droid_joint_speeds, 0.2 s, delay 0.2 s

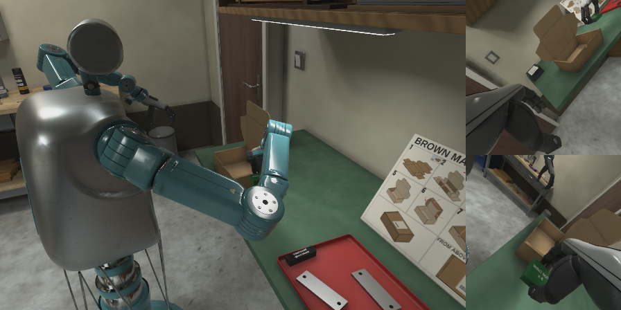R joints 58 47 -47 104 84 -74 -27, 480 -176 955, 0 0 -100, 33 95 0, 40, tips 15 19 124, 21 73 126, 4 74 125. L joints 26 115 -38 129 100 -23 -1, 388 382 1004, 5 -2 -100, -90 42 -5, 60, tips 15 -10 124, 21 -84 125, 4 -85 125. Torso joints 306. Base. Camera -89 -862 1496, 50 74 -46, 81 -58 -5

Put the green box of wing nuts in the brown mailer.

[0.25, -0.74, -0.23, -0.59, -0.31, 0.04, 0.12, 0.74, 0.000, 0.000, 0.000, 0.000, 0.000, 0.000, 0.000, 0.000, 0.000, 0.00, 0.00, 0.00, 0.00, 0.00, 0.00, 0.00, 0.38, 0.000, 0.000, 0.000, 0.000, 0.000, 0.000, 0.000, 0.000, 0.000, 0.000, 0.000, 0.000, 0.00]
